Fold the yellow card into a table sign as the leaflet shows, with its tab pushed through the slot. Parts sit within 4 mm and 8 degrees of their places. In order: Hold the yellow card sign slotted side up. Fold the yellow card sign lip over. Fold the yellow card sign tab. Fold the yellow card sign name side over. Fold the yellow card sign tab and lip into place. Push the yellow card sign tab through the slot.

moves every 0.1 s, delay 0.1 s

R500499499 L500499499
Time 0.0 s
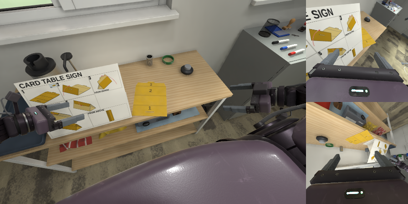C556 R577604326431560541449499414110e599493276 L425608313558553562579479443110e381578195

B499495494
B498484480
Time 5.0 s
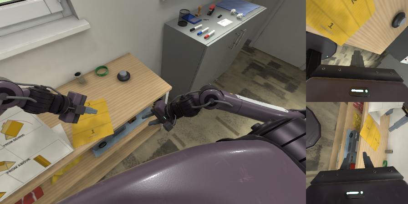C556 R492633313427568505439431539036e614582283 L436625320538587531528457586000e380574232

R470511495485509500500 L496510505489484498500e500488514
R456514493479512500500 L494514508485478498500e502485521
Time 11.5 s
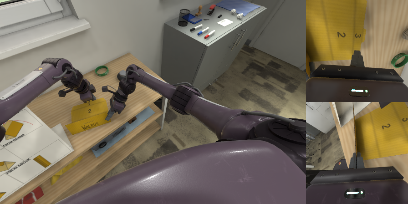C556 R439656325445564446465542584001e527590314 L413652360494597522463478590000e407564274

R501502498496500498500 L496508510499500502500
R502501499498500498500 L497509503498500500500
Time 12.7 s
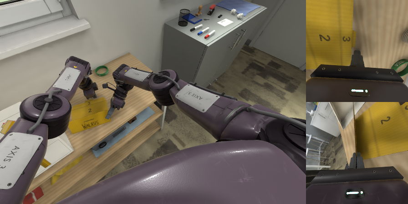C556 R438656327450557435469558575001e513577314 L411660366493598516463483591000e436570285

R502500495500500499500
hold
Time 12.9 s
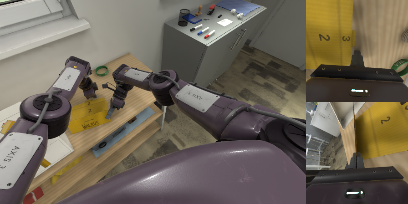C556 R438656327450557435469558575001e513577314 L411660366493598516463483591000e436570285

L500499496
L500501496
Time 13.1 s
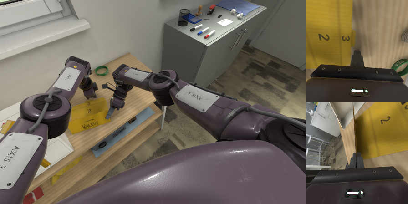C556 R438656327450557435470559575001e513577314 L411660366493598516463483591000e436570285

L500505493e488498498
L502506488500499500500e477494497
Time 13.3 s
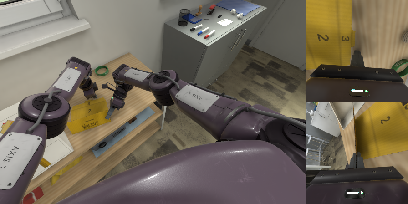C556 R438656327450557435470559575001e513577314 L411661366493598516463482591000e435570285

L504503486
L505502486
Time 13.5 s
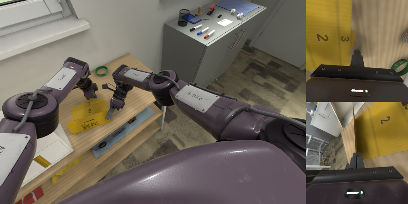C556 R438656327450557435470559575001e512577314 L410661366493598518462481591000e430568284

L504500489499501499500
L503497491
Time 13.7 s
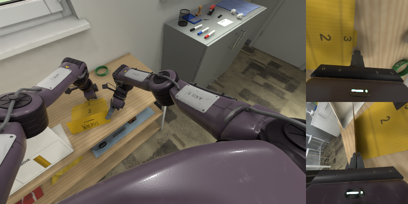C556 R438656327450557435470559575001e513577314 L412661365493598517463481591000e424566283

L501494493
L501490495500500500500
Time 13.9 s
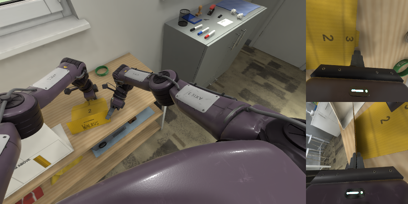C556 R438656327450557435470559575001e513577314 L412660363494598517463482591000e421564282

L501487495
L502483494
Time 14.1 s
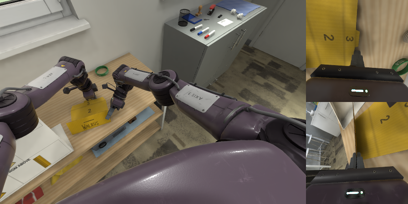C556 R438656326450557435470559575001e513577314 L412658363493598517463482591000e418562281

L503480493501500500500
L504478491501500501500
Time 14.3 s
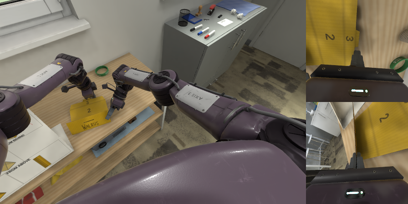C556 R438656326450557435470559575001e513577314 L412654362493598517463481591000e416561280

L505477488501500501500
L507477484501500500500
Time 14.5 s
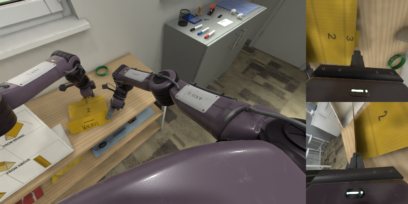C556 R439656326450557435470559575001e513577314 L413649361492598519463480591000e412558278

L509479480501500500500
L509481478
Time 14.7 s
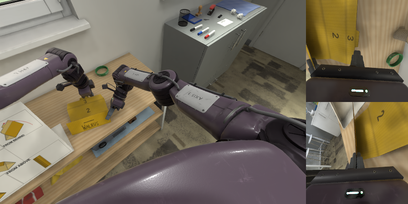C556 R439656326450557434469559575001e513577314 L414643357491597521463478590000e403553273

L510484477500501500516
L510487477501501500500
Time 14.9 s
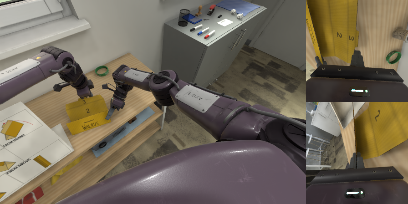C556 R439656326450557434469559575001e513577314 L416640354491597521463477590000e401552272

L510490478501500500534
L509494478
